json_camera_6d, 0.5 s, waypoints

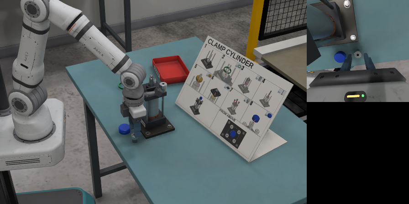R -66 99 1537, 0 82 58, 39 53 -75, 37. Camera 1027, 0 -81 -58
{"arm": {"position": [-0.066, 0.099, 1.537], "rotation": [0.920, -0.223, 0.321, 0.391, 0.533, -0.750], "gripper": 0.037}}

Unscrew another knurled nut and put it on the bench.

{"arm": {"position": [-0.056, -0.002, 1.476], "rotation": [0.795, 0.351, -0.494, -0.606, 0.457, -0.651], "gripper": 0.037}}
